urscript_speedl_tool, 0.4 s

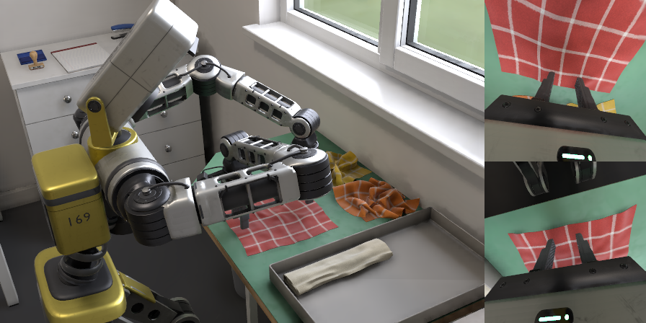R -48 846 1167, 0 100 -1, -43 1 90, 41. L 122 842 1259, 0 100 0, -43 0 90, 41. Base. Camera 875, -3 50 86, 100 5 0

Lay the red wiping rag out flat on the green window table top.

speedl(in_tool([-0.004, 0.014, 0.033, 0.00, 0.00, 0.00]), a=5) # right
rq_move(161) # right
speedl(in_tool([-0.008, -0.013, 0.039, 0.00, 0.00, 0.00]), a=5) # left
rq_move(161) # left
set_base([0.000, 0.000, 0.000])
